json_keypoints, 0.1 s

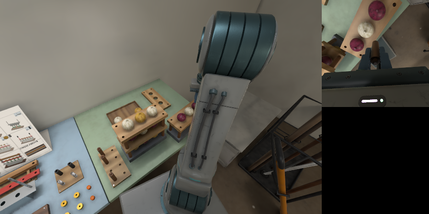R 383 -272 273, 0 1 -100, -54 -84 0, 18. Base. Camera -4 117 772, 62 -28 -73, -41 -91 0
{"arm": {"points": [383.2, -272.4, 392.6, 393.4, -255.8, 272.7, 372.9, -287.8, 272.5]}, "base": [0.0, 0.0, 0.000]}

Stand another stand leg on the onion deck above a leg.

{"arm": {"points": [403.9, -325.1, 385.5, 412.1, -312.7, 265.6, 396.2, -337.5, 265.5]}}
